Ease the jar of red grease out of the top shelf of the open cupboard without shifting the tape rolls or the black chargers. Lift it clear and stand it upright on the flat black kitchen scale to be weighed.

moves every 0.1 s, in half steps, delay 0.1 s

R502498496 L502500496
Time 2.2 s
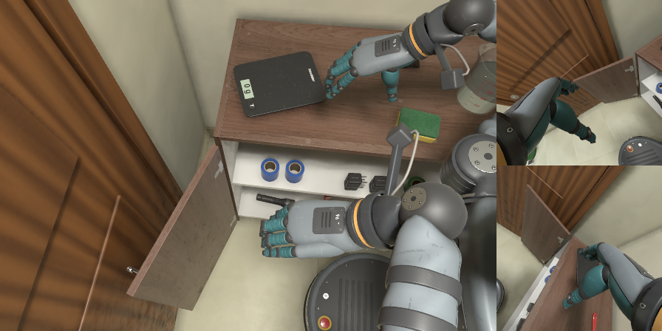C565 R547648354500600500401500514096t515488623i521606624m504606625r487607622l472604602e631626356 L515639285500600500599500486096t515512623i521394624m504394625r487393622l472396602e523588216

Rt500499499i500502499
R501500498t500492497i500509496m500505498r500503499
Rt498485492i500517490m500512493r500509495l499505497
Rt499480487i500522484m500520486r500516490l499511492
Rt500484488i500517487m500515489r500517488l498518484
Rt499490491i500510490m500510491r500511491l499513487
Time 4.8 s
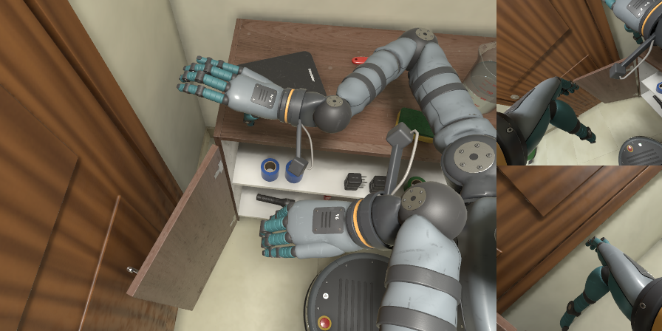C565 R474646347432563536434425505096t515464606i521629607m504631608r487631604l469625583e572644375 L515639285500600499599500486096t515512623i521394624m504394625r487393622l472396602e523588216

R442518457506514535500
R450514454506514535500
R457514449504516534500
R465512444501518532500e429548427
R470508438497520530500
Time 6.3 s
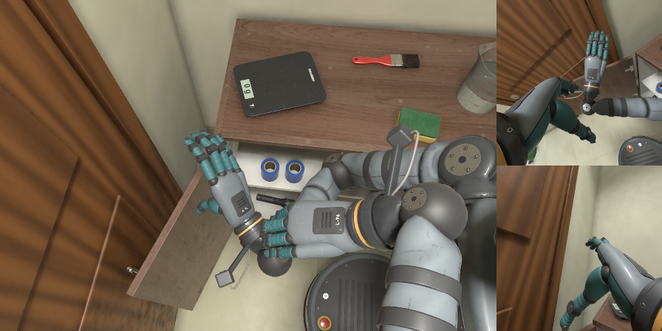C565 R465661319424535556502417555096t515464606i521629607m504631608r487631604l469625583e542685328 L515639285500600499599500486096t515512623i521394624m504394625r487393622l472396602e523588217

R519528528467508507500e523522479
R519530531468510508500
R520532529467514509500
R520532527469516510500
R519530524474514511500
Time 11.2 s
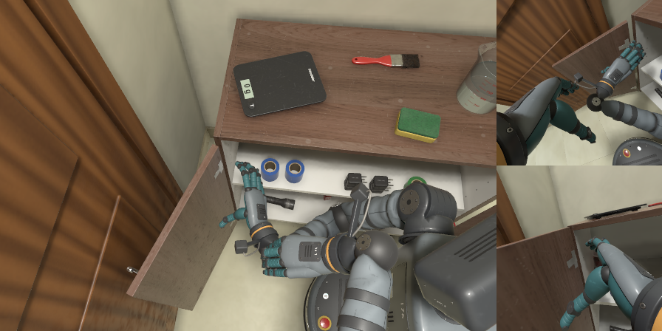C565 R475727333428550547529461587096t515464606i521629607m504631608r487631604l469625583e553744320 L515688285500600500599500486096t515512623i521394624m504394625r487393622l472396602e523638216

R513522539488502493500r500499501l500499501
R518532558482502490500t500503502i500498501m500499500r500499501
R522540569480504487500t500502502i500498502m500498502r500498502l501499502
R527548576478504486500t500504503m500499501e535510515
R532554579475504487500t500500501m500499502r500498502e541512513
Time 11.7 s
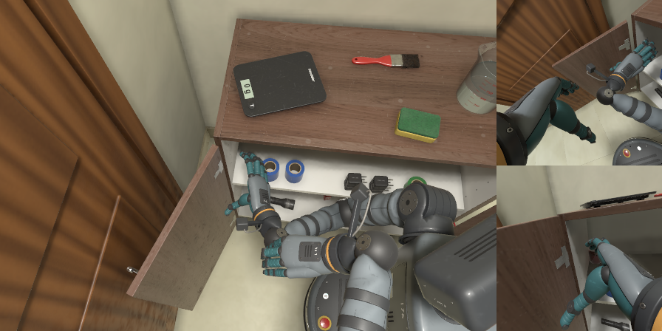C565 R479735345433561542529470591096t515466608i521628608m504630608r487630606l469624584e558746325 L515688285500600500599500486096t515512623i521394624m504394625r487393622l472396602e523638216

R537558578478504490500t500502501m500499500l500499501
R540562577482504492500t500507504i500496502m500497501r500498501l500499501
R544564574485502494500t500500501i501500500m500499500
R547562572488502498500t500504503i500497502m500498501r500498501
R550560571489502503500t500497499i500501501m500500502l500501499e567496528
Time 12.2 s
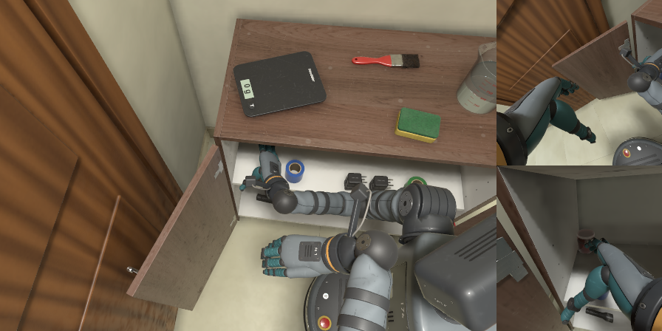C565 R489752367440574529529486595096t515471611i521625610m504627610r487627608l471620589e572748331 L515688285500600500599500486096t515512623i521394624m504394625r487393622l472396602e523638216

R554554573492502507500t500501500i499500500m500501500r500498502l500500499e569492529
R557538579494504511500t500510505i500495502m500497501e566490525
R559522585497506514500t500501501i500497502m500496503r500498502l500499501e563486523
R559506587499508518500t500502502i500497502m500498501e558482518
R559496587502510522500t500494497i500502500m500501501r500498501l500502498e552482513
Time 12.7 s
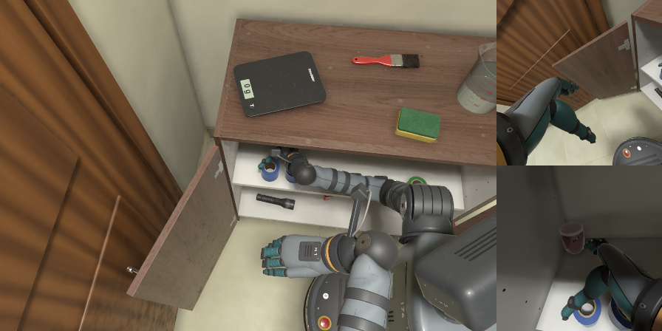C565 R504765389435572525532496595096t515475615i521622612m504625612r488624610l471620589e592746338 L515688285500600499599500486096t515512623i521394624m504394625r487393622l472396602e523638216

R558492586504510525500t500498499m500501500r500499501l501499501
R551490585508512527500t500505503i500497502m500497502r500498501l501498502
R539492578510514524500t500499500i500498502m500498502r500499501l500500501
R524496568511512522500t499500500i500498501m500499500r500498501l500498502e490504497
R510500556510510519500t500509504i500494503m500497501r500499501e478508499
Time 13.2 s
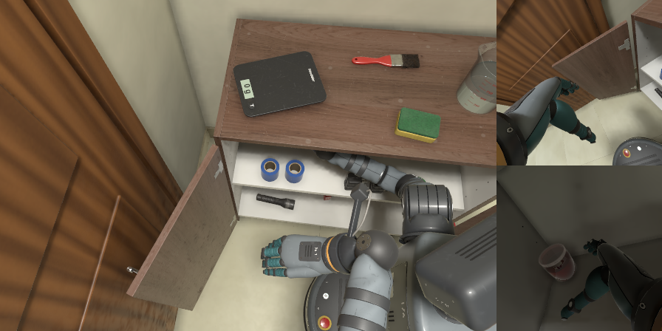C565 R518763413423554535541500591096t515474615i521621614m504623614r488622612l471619590e602743340 L515688285500600500599500486096t515512623i521394624m504394625r487393622l472396602e523638216

R500502541508510514500t500501500i500499500m500499500e468512496
R497502521t501508504i500495503m500497502l500501499
Rt500495498i500502500m500500501
R501498498502502501500t500502501i500500501
Rt500495497i500502499m500500501
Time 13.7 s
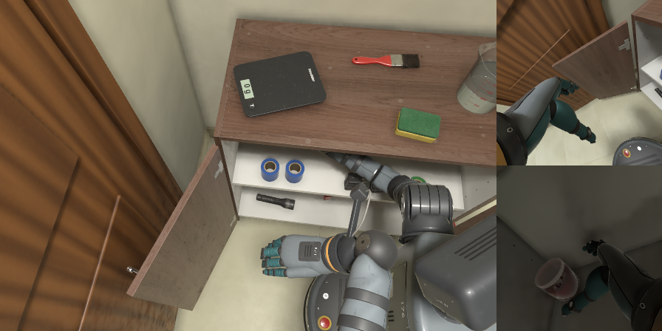C565 R518763423421543543547499588096t515477617i521618616m504621616r488621613l472616594e597744339 L515688285500600499599500486096t515512623i521394624m504394625r487393622l472396602e523638216

R501500498500500500500
Rt500496498
R501498498i500501500
R498498499t500501501i500499501m500498501r500498502l500499500
R488506505502504501500t500504502m500499500
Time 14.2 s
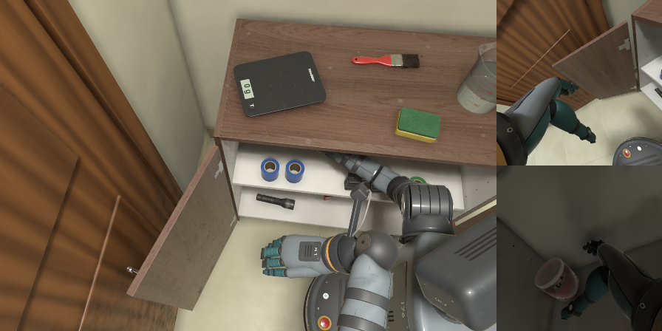C565 R518763423421543543547500588096t515474614i521620615m504621616r488621613l472616593e597744339 L515688285500600499599500486096t515512623i521394624m504394625r487393622l472396602e523638216

R474516511503508504500t500502502i500497502m500498502l500498501
R459524516503510504500t500503502i500499500m500500501r500497502
R452526521501510503500t500508503i500495502m500497501r500496503l499500500
R447522526501508503500t500499500i500498502m500497502r500497502
R448518528t500502501i500498502m500495503r500496502l499499500e423482519
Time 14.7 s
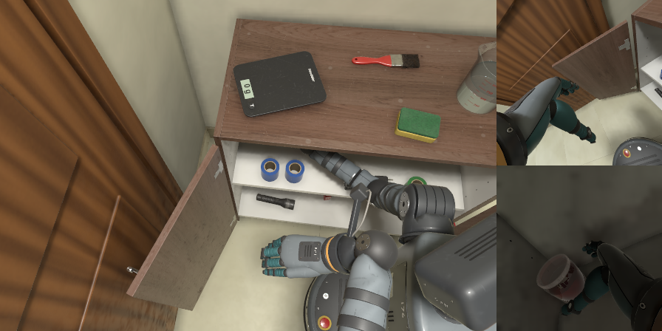C565 R508769428423541549554500584096t515481618i521615617m504618618r488616617l473610598e582747338 L515688285500600499599500486096t515512623i521394624m504394625r487393622l472396602e523638216

R453512527500504500500t500500501i500498502m500496503e435474523
R461504524t500504502m500499500
R470500518t500511504i500493503m500497501
R479500514t500499499i500498501m500499501
R490500506t500503501i500498501m500499500
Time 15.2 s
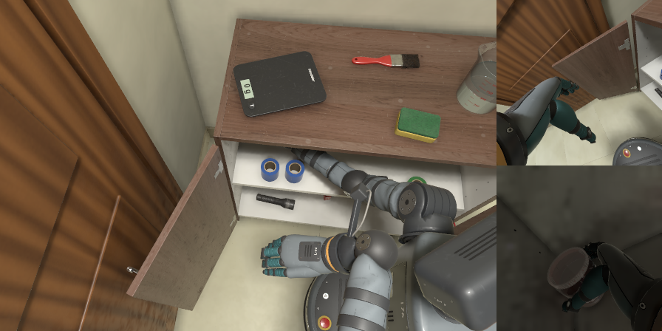C565 R497772435424540551556499583096t515486621i521610621m504613621r488613618l473607600e565741343 L515688285500600499599500486096t515512623i521394624m504394625r487393622l472396602e523638216

Rt500511503i500495502m500498501
Rt501500500i501500500m500499500
Rt500505501i500496501m500497501r500494504l499498502
Rt500496500i500499501m500498502r500495503l499494504
Rt500504503i500493504m500492504r500491503l500490505
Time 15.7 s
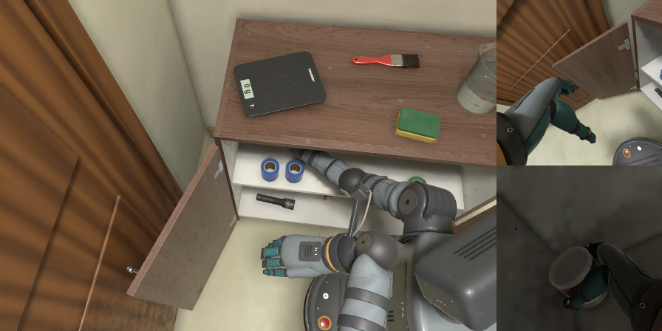C565 R496772436424540551556500583096t515489622i521607622m504610622r488611620l472606601e563739344 L515688285500600499599500486096t515512623i521394624m504394625r487393622l472396602e523638216

Rt500505502i500493503m500490503r500488501l501492504
Rt500509502i500502499m500489502r500489500
R499498497500500500500t500497499m500489500r500490500
Rt500507502i500494502m500499500r500501500l500502499
R497498496t501524504i499485504m500496501
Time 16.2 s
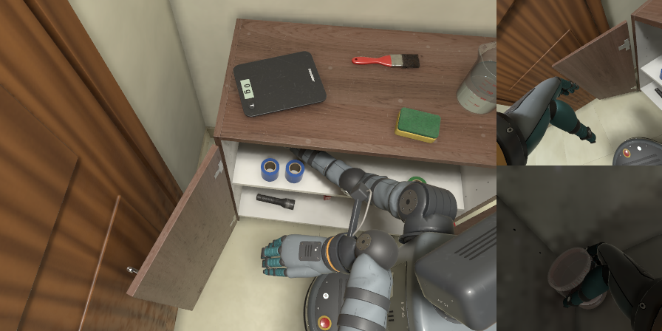C565 R497772436425541552556499583096t515488623i521607624m504600625r488597621l473597606e563739344 L515688285500600499599500486096t515512623i521394624m504394625r487393622l472396602e523638216

Rt502543503i499478505m500492501r500503500
Rt502543502i499478505m500490501r500496501
Rr500494501
Rm500490500
R499496497m500489500
R506484494500502500500r500496500
R515472490500506500500
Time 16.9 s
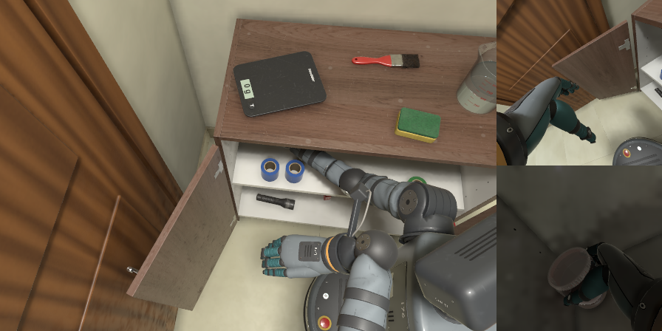C565 R497772436425541552556499583095t514492624i521604625m504601626r488598622l472599605e563739344 L515688285500600499599499486096t515512623i521394624m504394625r487393622l472396602e523638216

R523460487502510501500
R524458486501510503500i500479504r500499500
R516470491t504542501i500478503m501485499r500494501l500499501
R506484497i500478503r500493501l500496502
hold
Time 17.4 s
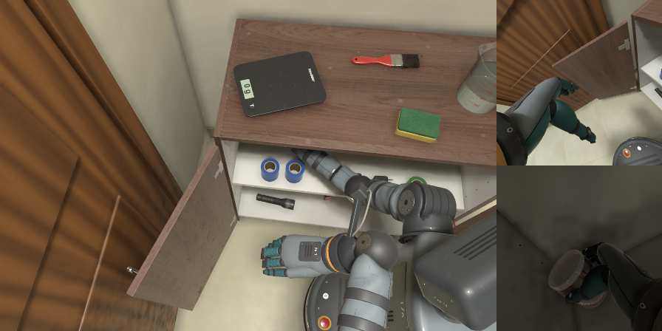C565 R501765433428541556562500579089t513496625i520601626m503599625r487597622l472599605e567743340 L515688285500600499599500486096t515512623i521394624m504394625r487393622l472396602e523638216

R501494498
hold
R503494495502500501500
R513486477506498506500
R521478457510496510500
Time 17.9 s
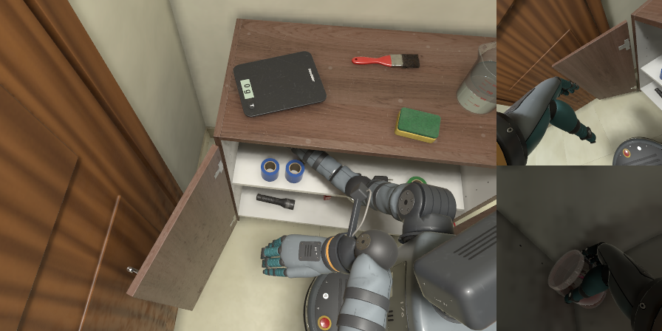C565 R501764433428540557561499579088t514496625i520600626m503599625r487596622l472595607e568743339 L515688285500600499599500486096t515512623i521394624m504394625r487393622l472396602e523638216

R522474439511494513500
R517470427512490516500
R508464415510486515500e552522451
R499462406509482512500e551516453
R491462399509478509500e547510455
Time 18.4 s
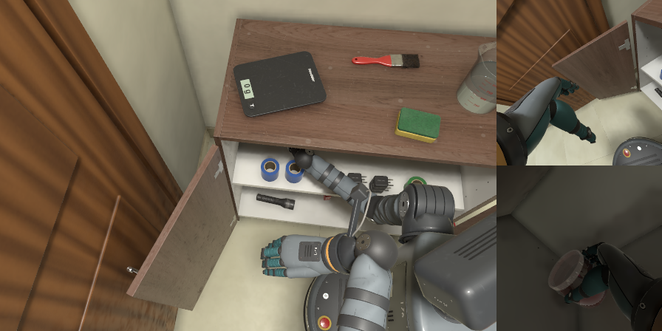C565 R505756413419525553554499584088t514496625i520600626m503599625r487596622l472595607e581751327 L515688285500600499599499486096t515512623i521394624m504394625r487393622l472396602e523638216

R487462399508476507500e544506461
R485466398507474504500e551500478
R486474397504472502500e558492498
R488474397500472500500e561486518
R488470397498470499500t505540500i500480502m501485500e552484522
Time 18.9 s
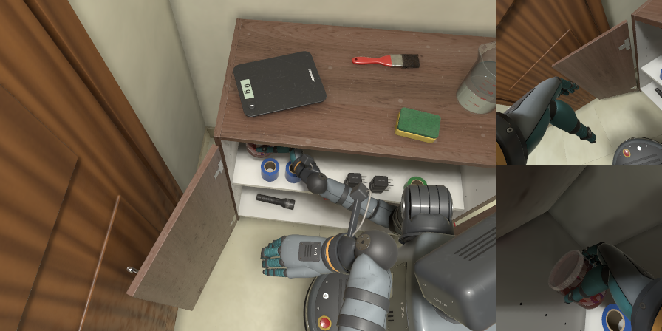C565 R502748385408521533533496594088t514496625i520600626m503599625r487596622l472595607e596751318 L515688285500600499599499486096t515512623i521394624m504394625r487393622l472396602e523638216

R487462399497470496500e534486517
R482452404496472495500e518490517
R475446409496474498500e497496521
R470442413498476499500e478504520
R464438416501480498500e456510514
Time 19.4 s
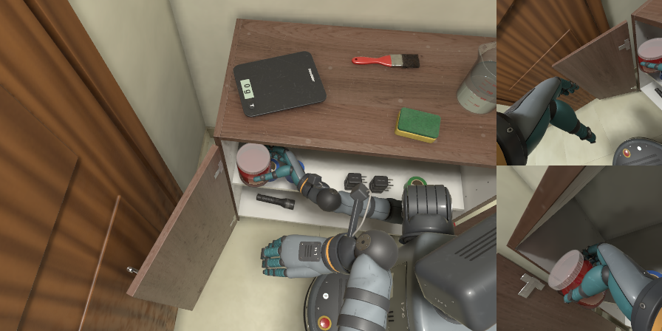C565 R496737358403524509509499600088t515496625i520600626m503599625r487596622l472595607e603748323 L515688285500600499599500486096t515512623i521394624m504394625r487393622l472396602e523638216

R460434419501482498500t502540500
R460430423503486499500
R464424428505492498500e405510487
R472412439505500498500e384496503
R481402455503508499500e370480517
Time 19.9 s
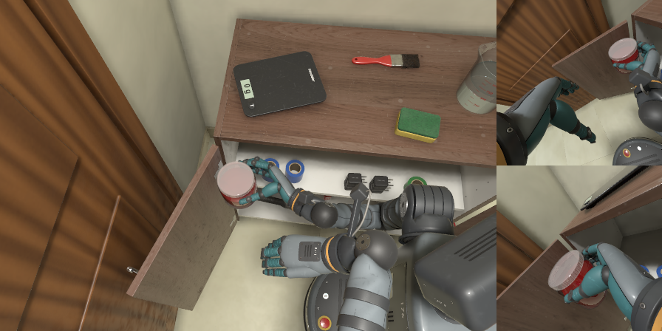C565 R486718336404527498497497600088t514496625i520600626m503599625r487596622l472595607e584752322 L515688285500600499599500486096t515512623i521394624m504394625r487393622l472396602e523638216

R493396480500514500500e366472490
R504392500498518504500
R516394520497520505500
R524400539497522505500
R526408548499526506500e417440509
